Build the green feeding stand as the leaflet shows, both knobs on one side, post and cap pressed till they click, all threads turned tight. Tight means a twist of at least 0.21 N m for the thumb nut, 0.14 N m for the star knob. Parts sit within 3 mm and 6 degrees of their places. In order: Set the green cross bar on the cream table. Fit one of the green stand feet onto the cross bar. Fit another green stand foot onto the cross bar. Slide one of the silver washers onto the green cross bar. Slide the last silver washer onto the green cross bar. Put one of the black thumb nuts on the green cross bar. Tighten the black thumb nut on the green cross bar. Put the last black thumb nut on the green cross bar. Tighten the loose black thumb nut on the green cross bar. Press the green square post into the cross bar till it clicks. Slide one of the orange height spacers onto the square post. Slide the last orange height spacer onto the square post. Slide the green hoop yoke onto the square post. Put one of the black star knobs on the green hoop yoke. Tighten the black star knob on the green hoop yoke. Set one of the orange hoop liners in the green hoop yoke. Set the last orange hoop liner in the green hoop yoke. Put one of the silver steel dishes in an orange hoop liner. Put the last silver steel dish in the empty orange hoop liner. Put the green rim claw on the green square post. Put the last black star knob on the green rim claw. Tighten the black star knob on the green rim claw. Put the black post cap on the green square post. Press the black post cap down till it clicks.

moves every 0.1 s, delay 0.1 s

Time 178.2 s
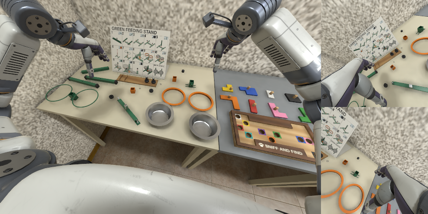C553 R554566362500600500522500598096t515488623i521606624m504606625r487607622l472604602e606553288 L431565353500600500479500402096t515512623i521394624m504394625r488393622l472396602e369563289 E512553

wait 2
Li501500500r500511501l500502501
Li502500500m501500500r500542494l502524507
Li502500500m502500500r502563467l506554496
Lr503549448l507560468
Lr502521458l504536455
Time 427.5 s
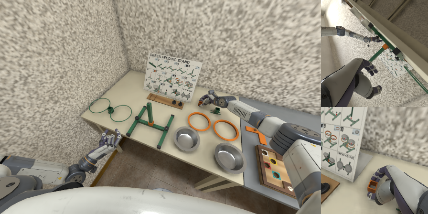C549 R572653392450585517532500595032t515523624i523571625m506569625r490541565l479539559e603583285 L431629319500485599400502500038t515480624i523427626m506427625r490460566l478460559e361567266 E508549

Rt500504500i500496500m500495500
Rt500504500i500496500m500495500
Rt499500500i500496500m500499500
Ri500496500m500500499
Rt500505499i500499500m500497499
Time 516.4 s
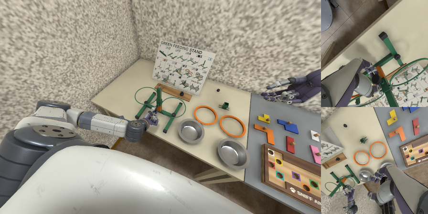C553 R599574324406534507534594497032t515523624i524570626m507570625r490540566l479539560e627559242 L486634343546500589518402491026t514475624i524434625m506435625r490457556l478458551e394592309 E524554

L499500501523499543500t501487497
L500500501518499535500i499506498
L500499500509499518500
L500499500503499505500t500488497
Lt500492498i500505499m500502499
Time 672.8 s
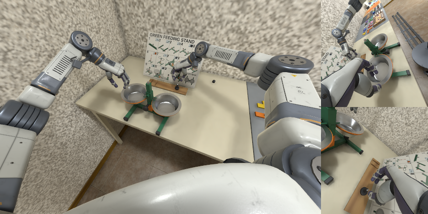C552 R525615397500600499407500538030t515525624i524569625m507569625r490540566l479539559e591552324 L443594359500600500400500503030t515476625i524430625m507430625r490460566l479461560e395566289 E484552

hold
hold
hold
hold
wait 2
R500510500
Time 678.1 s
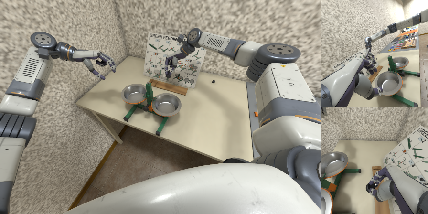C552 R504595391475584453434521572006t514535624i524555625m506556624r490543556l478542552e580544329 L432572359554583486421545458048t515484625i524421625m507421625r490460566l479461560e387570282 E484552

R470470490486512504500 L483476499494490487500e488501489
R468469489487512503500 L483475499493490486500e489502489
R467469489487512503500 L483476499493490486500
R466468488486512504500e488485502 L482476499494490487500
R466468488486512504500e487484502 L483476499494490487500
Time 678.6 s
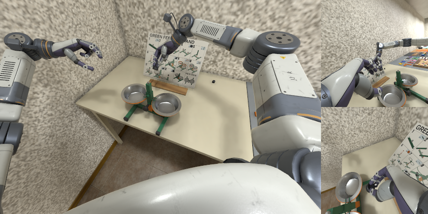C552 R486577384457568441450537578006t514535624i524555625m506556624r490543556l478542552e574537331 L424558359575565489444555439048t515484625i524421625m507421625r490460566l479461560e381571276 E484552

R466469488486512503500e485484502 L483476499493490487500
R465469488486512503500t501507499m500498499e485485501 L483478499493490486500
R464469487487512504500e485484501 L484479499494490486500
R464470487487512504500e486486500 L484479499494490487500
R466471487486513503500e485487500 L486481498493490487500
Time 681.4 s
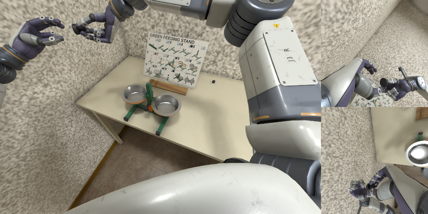C552 R427532363404500472489592537005t514535624i524555625m506556624r490543556l478541552e549516330 L409533358595500531528538412048t515484625i524421625m507421625r490460566l479461560e367581249 E484552

L518499502500493500500
L517499502500495500500
L514499503500497500500
L512500504
L511500504
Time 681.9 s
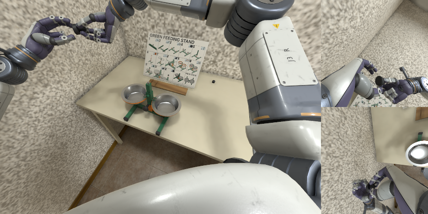C552 R427532363404500472489592537005t514535624i524555625m506556624r490543556l478541552e549516330 L417532360592500538535538415048t515484625i524421625m507421625r490460566l479461560e366578249 E484552

L509500504
L506500503
L503500501
L501500500
hold
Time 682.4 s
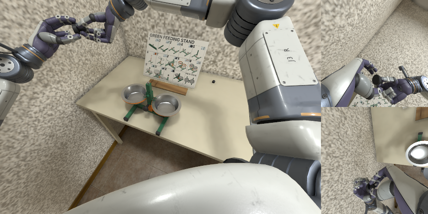C552 R427532363404500472489592537005t514535624i524555625m506556624r490543556l478542552e549516330 L420532361592500538535538415048t515484625i524421625m507421625r490460566l479461560e366577250 E484552

Lt500494500i500505500m500505500
hold
Lt500494500i500505500m500505500
Lt500495500i500505500m500505500
Lt500496500i500505500m500505500
Lt500495500i500505500m500505500
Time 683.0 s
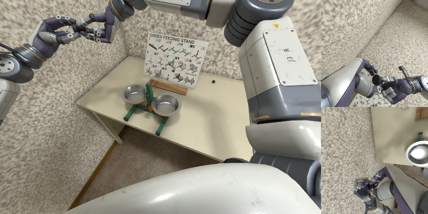C552 R427532363404500472489592537005t514535624i524555625m506556624r490543556l478541552e549516330 L420532361592500538535538415033t515477625i524429625m507429625r490460566l479461560e366577250 E484552

Lt499500500i500505500m500505500
Li500505500m500505500
Li500501500m500505500
Lt501492498i500501499m500501499
Lt502485497i499504499m500503498r500500498l500500498
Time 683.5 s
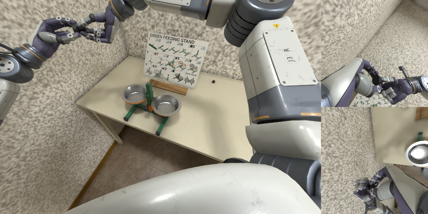C552 R427532363404500472489592537005t513535624i524555625m506556624r490543556l478541552e549516330 L420532361592500538535538415028t515477625i524434626m507435626r490460566l479461560e366577250 E484552

Lt501484497i499506499m499504498r500500497l501500497
Lt501487497i499507498r500500497
Lm500506498r500500497l501499497
Lt501487497r500500497
Lr500500497l500500498
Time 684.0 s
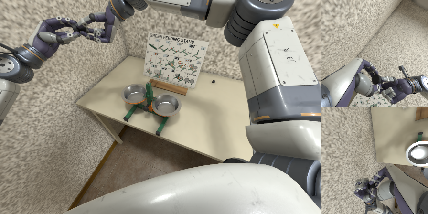C552 R427532363404500472489592537005t514535624i525555625m506556624r490543556l478541552e549516330 L420532361592500538535538415026t515474624i524434625m506434625r490460562l479460556e366577250 E484552

Lt501486497r500500497l500500498
Rt501505498i499496499 Lt501485496i499507498l500500498
Rt500502500i500499500m500499500 Lr500499498l500499498
Rt500499500i500501500m500501500 Lm499507497r500499498l500499498
Rt500497500i500503500m500503500 Li499508498
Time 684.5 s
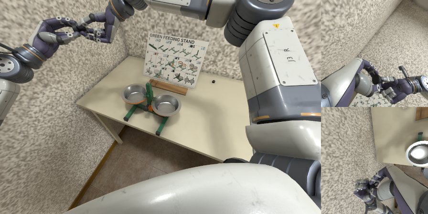C552 R427532363404500472489592537006t513535624i525556626m506556624r490543556l478542552e549516330 L420532361592500538535538415025t515474624i524434625m507434625r490459558l479460552e366577250 E484552

Rt500495500i500505500m500505500 Lt502484496r500499499l500499499
Rt501488500i501515499m500513501r500499502l500500502
Rt501491500i499513499m500511501r500498506l500500503
Ri499508500r500499505l500499503 Lt502483496r499499499
Rl501498505
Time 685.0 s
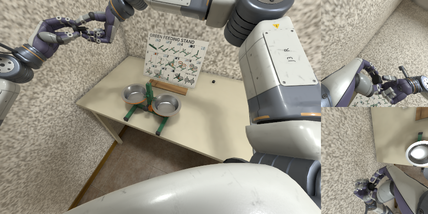C552 R427532363404500472489592537031t514524624i525570625m506569625r490541560l478541554e549516330 L420532361592500538535538415025t515474624i524434625m506434625r490458557l478459551e366577250 E484552

Rt501499500r500500502 Lt501483495i499509498r500498499
R502500501r500500502l501499503
R511500503r500500502
R521500506r500500502l500500501
R526500508l500500501
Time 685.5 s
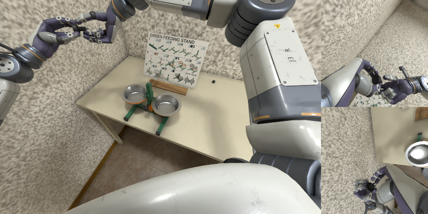C552 R430532364404500472489592537033t515523624i524571625m506570625r490541564l479539559e553517330 L420532361592500538535538415025t515474624i524434625m506434625r490457556l478458551e367577250 E484552

R526500508r500499501
R525500507r500499501
R523500507e518501498
R514500504
R505499501
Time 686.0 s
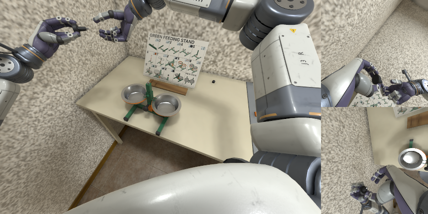C552 R443533368404500472489592537033t515523624i524571625m506570625r490540566l479539559e563519329 L420532361592500538535538415025t514474624i524434625m506434625r490457556l478458551e366578250 E484552

hold
hold
hold
hold
R500476500
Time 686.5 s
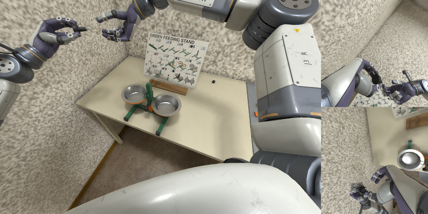C552 R443532368404500472489592537033t515523624i524571625m506570625r490540566l479539559e563519329 L420533361592500538535538415025t515474624i524434625m506434625r490457556l478458551e366578250 E484552

R500452500e490488497
R499442499e487484495
R499447499e485481493 Lt503483495i498510497
R500468500
R500490500
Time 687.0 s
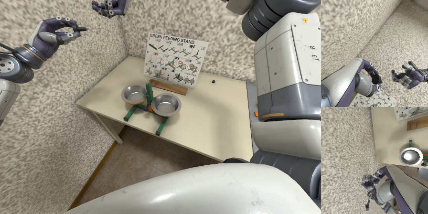C552 R443508368404500472489592537033t515523624i524571625m506570625r490540566l479539559e557510327 L420532361592500538535538415025t515474624i524434625m506434625r490457556l478458551e366577250 E484552

hold
hold
hold
hold
B499500503
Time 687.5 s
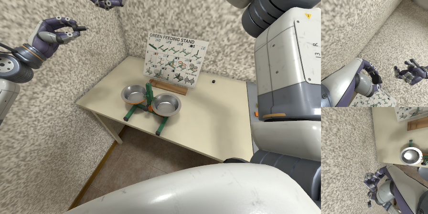C552 R443507368404500472489592537033t515523624i524571625m506570625r490540566l479539559e557510326 L420532361592500538535538415025t515474624i523434625m506434625r490457556l478458551e366577250 E484552

R500500500 L500500500 B498499510
B498496521
B496494532
R500500500 B494494543
B493492552
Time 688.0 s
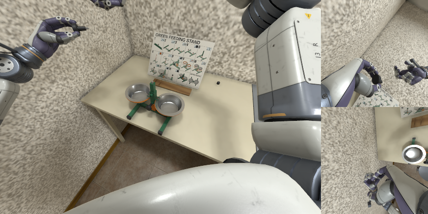C552 R443507368404500472489592537033t515523624i524571625m506570625r490540566l479539559e555510327 L420532361592500538535538415025t515474624i523434625m506434625r490457556l478458551e366577247 E484552

B491491560
B489490566
B488489572
Lt501483496 B487490576
B486490578
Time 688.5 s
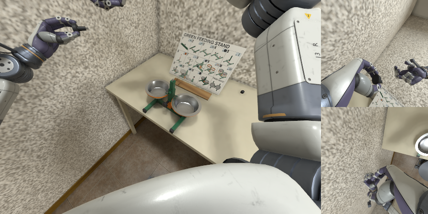C552 R443507368404500472489592537033t515523624i524571625m506570625r490540566l479539559e554510327 L420532361592500538535538415025t515474624i523434625m506434625r490457556l478458551e366577245 E484552

B485491578
B485493576
B486493574
B486494569
B487496563
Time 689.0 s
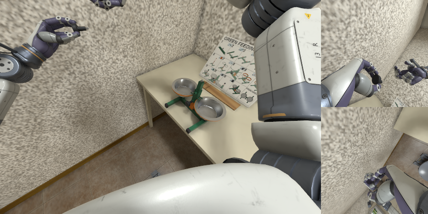C552 R443507368404500472489592537033t515523624i524571625m506570625r490540566l479539559e554510327 L420532361592500538536538415025t514474624i523434625m506434625r490457556l478458551e366577246 E484552

B489497555
B490498547
B492499537
B495499526
B497500516
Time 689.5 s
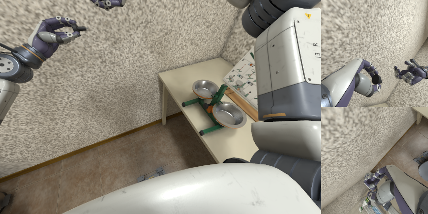C552 R443507368404500472489592537033t515523624i524571625m506570625r490540566l479539559e556510327 L420532361592500538535538415025t514474624i523434625m506434625r490457556l478458551e366577249 E484552

hold
hold
hold
hold
hold
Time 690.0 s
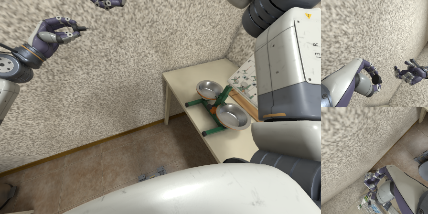C552 R443507368404500472489592537033t515523624i524571625m506570625r490540566l479539559e557510326 L420532361592500538535538415025t514474624i523434625m506434625r490457556l478458551e366577250 E484552

hold
hold
hold
hold
E488497
E461490
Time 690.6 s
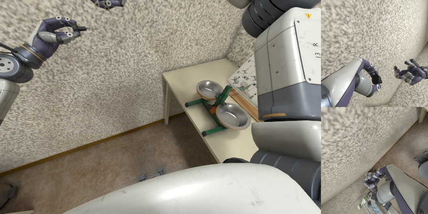C552 R443507368404500472489592537033t515523624i524571625m506570625r490540566l479539559e556510326 L420532361592500538536538415025t514474624i523434625m506434625r490457556l478458551e366577250 E484552

E429481
E405474
E400473
E416477
E447486
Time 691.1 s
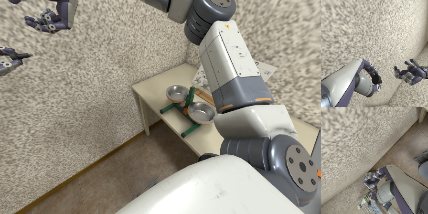C546 R393510334423500436475592530033t515523624i524571625m506570625r490540566l479539559e513513341 L374534319570500572566538436025t514474624i523434625m506434625r490457556l478458551e369580195 E460546

hold
hold
hold
hold
hold
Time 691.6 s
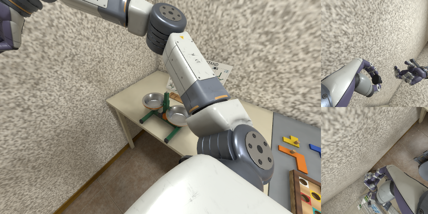C544 R379510319432500426472592526033t515523624i524571625m506570625r490540566l479539559e498513342 L363535301559500580574538445025t514474624i523434625m506434625r490457556l478458551e374580178 E453544

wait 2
L504504504500500502500
L515512513499501505500
L530524524498502511500
L542533532497504519500e501507520
L546537534495506527500
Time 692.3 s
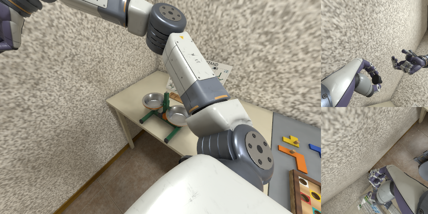C544 R379510319432500426472592526033t515523624i524571625m506570625r490540566l479539559e498513342 L375545311561512578565549442025t514474624i523434625m506434625r490457556l478458551e375583184 E453544

L545535531495506536500
L543534527495507545500e499496527
L540531523496509555500e496487526
L538530521498511563500e495480527
L537530519501512566500
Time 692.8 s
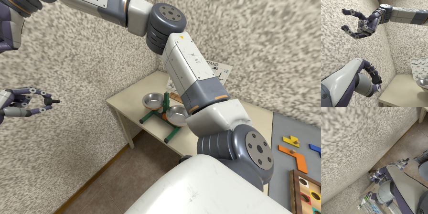C544 R379510319432500426472592526033t515523624i524571625m506570625r490540566l479539559e498513342 L397566325533566568494573432025t514474624i523434625m506434625r490457556l478458551e374579199 E453544

L537529519504514565500
L539529519507516558500
L539527518508517547500e507503527
L534524515508515533500e510511523
L529519512507513520500e510513518
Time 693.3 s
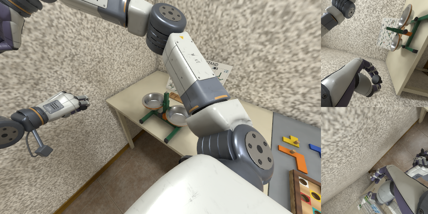C544 R379510319432500426472592526033t515523624i524571625m506570625r490540566l479539559e498513342 L415581335484564575419535453025t514474624i523434625m506434625r490457556l478458551e376577214 E453544

L524515509505512513500e509511514
L518510506503509508500e507509510
L512506504502506505500e505506507
L507504502501504502500
L502501501
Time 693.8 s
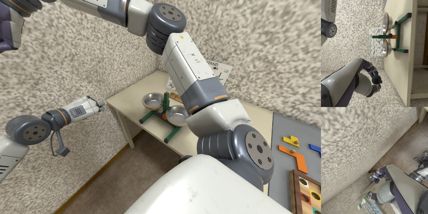C544 R379510319432500426472592526033t515523624i524571625m506570625r490540566l479539559e498513342 L424586339487557581408524468025t514474624i523434625m506434625r490457556l478458551e380581219 E453544

L500499500500500500500t503482495m501506498
L500499500
hold
hold
L502501501500501501500
L506503502499503502500
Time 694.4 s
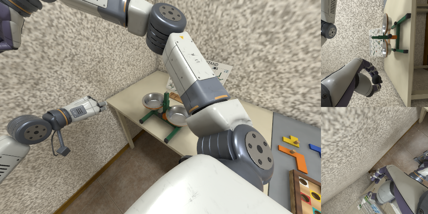C544 R379510319432500426472592526033t515523624i524571625m506570625r490540566l479539559e498513342 L425586339487557581408524469025t515474624i523434625m507434625r490457556l478458551e380581220 E453544

L511505504497506504500
L517507506495509508500
L522509507493513512500
L525510508491518516500e509477531
L527510508491522521500e512468537
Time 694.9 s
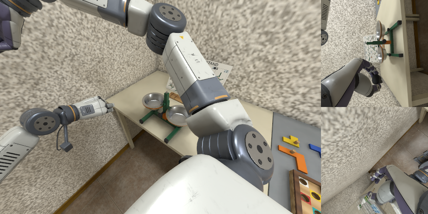C544 R379510319432500426472592526033t515523624i524571625m506570625r490540566l479539559e498513342 L434590342492563578402507484025t515474624i523434625m507434625r490457556l478458551e383575231 E453544

L529509507492526527500e516459540
L529509505493530533500e523454543
L529508505497535540500e530453542
L531508504504542548500e536457540
L531507503512544551500e532466529
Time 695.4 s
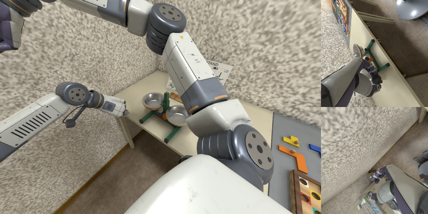C544 R379510319432500426472592526033t515523624i524571625m506570625r490540566l479539559e498513342 L449595345494566575423449539025t515474624i523434625m507434625r490457556l478458551e397552253 E453544

L528507502518541545500e523482519
L524506501520536535500e512496509
L523505500520531526500e504503503
L522505499519527519500e499512500
L522504499519525514500e494515497
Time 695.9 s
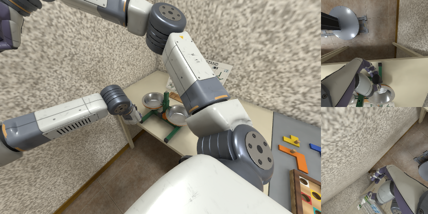C544 R380509319433500426472592526033t515523624i524571625m506570625r490540566l479539559e498512342 L465597346515537592509407536025t515474624i523434625m507434625r490457556l478458551e403548258 E453544

Re500501501 L522506498518523511500e494520495
L521506497516521509500e495524495
L521505497515519506500e495524494
L520506496513517504500e497521495
L518506496510515503500e496519494
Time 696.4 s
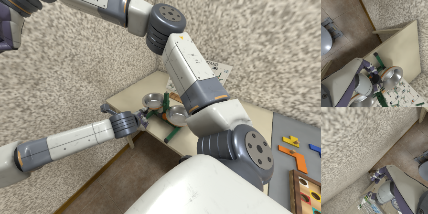C544 R379510319432500426472592526033t515523624i524571625m506570625r490540566l479539559e498514342 L478600345547513587533406496025t515474624i523434625m507434625r490457556l478458551e400561255 E453544

L515506496508513502500e498518495
L510504497505508501500
L504501499502504500500
L501500500501501500500
hold
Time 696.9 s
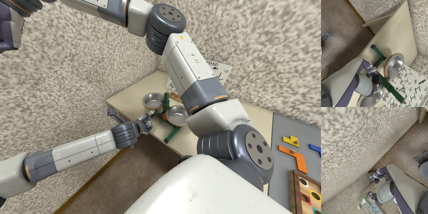C544 R379510319432500426472592526033t515523624i524571625m506570625r490540566l479539559e498514342 L484601343561506579534408481025t515474624i523434625m507434625r490457556l478458551e399566254 E453544

hold
L501500501
L504500505e505509502
L508500510e510516504
L510500511e513512507
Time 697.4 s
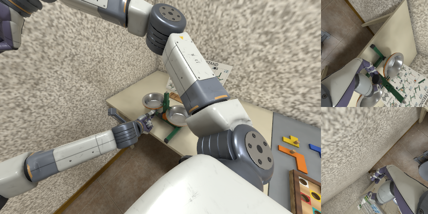C544 R379510319432500426472592526033t515523624i524571625m506570625r490540566l479539559e498514342 L485601345561506579534408481025t515474624i523434625m507434625r490457556l478458551e402569255 E453544

L510499512
L510500512
L510500510
L506500506
hold
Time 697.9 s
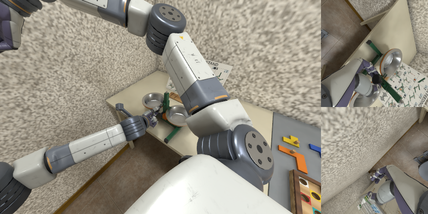C544 R379510319432500426472592526033t515523624i524571625m506570625r490540566l479539559e498514342 L491601351561506579534408481025t515474624i523434625m507434625r490457556l478458551e407570259 E453544

hold
hold
hold
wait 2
L501500501
L502500502500500499500
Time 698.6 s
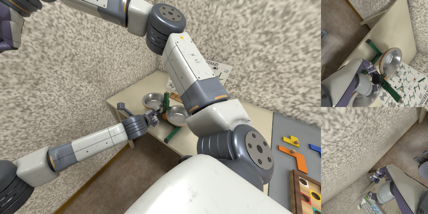C544 R379510319432500426472592526033t515523624i524571625m506570625r490540566l479539559e498514342 L491601351561506579534408481025t515474624i523434625m507434625r490457556l478458551e408570259 E453544

L503500502
L503501502
L502502502
L502502502
L503500503
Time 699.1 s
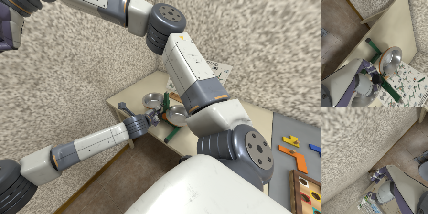C544 R379510319432500426472592526033t515523624i524571625m506570625r490540566l479539559e498514342 L492602352561505579533408481025t515474624i523434625m507434625r490457556l478458551e409570260 E453544

L504499504
hold
hold
L501500501
hold
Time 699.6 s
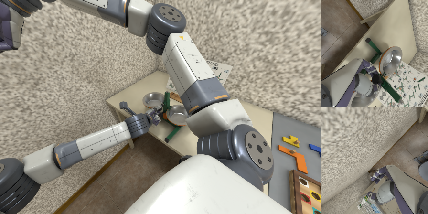C544 R379510319432500426472592526033t515523624i524571625m506570625r490540566l479539559e498514342 L493602353561505579533408481025t515474624i523434625m507434625r490457556l478458551e410570260 E453544

hold
hold
L500499499
L499498498
hold
hold
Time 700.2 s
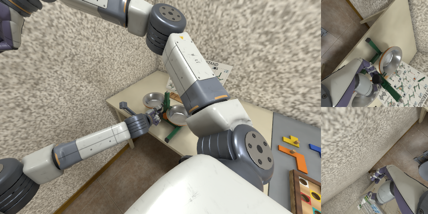C544 R379510319432500426472592526033t515523624i524571625m506570625r490540566l479539559e498514342 L493601352561505579533408481025t515474624i523434625m507434625r490457556l478458551e409570260 E453544

L500500501
L502500503
L503500503
L503500503
L502500502
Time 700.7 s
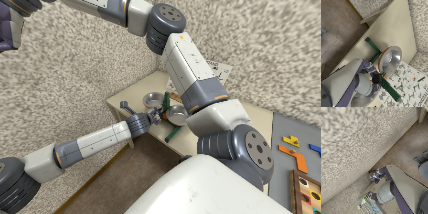C544 R379510319432500426472592526033t515523624i524571625m506570625r490540566l479539559e498514342 L494601353561505579533408481025t515474624i523434625m507434625r490457556l478458551e410570261 E453544

hold
hold
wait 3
L501500501502500502500
L501500502503500504500
L501501501506500507500e504511499
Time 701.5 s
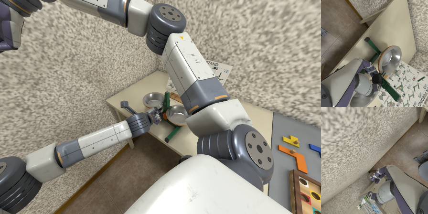C544 R379510319432500426472592526033t515523624i524571625m506570625r490540566l479539559e498514342 L494601354561505579535409479025t516474624i523434625m507434625r490457556l478458551e411570261 E453544

L501500501509500511500e506519498
L501500501511500512500t501483495m499506498
L501500501511500512500e506514499
L501501501511500513500e507519497
L501501501511500513500e508521496
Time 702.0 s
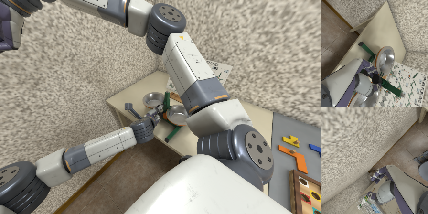C544 R379510319432500426472592526033t515523624i524571625m506570625r490540566l479539559e498513342 L494601354560503580552422464025t516474624i523434625m506434625r490457556l478458551e414578260 E453544

L501501501511500513500e507520495
L501501501511500512500
L501500501509500510500e505510498
L501500501507500507500t500487497i499508498m500504499
L501500501504500504500t500496499i500503499m500502499e504507499
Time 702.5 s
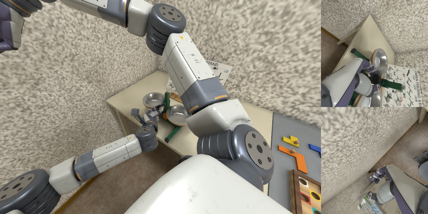C544 R379510319432500426472592526033t515523624i524571625m506570625r490540566l479539559e498514342 L494601354560501580566442452025t516474624i523434625m506434625r490457556l478458551e416585258 E453544

Lt500501500i500499500m500499500
Lt500503500i500497500m500497500
Lt500505500i500495500m500495500
Lt500508500i500491500m500491500r500502504l500501501
Lt500505500i500494500m500493500l501502505
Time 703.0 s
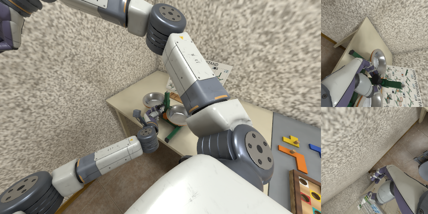C544 R379510319432500426472592526033t515523624i524571625m506570625r490540566l479539559e498514342 L494601354560501580567445450034t516478624i524429625m506430625r490457556l478458551e416586258 E453544

Lr500502507l500501504
Lr500501504l500501503
L498500500500504500500r500500503l500500502
L496500500501507500500r500500502
L496500499501505500500l501500502
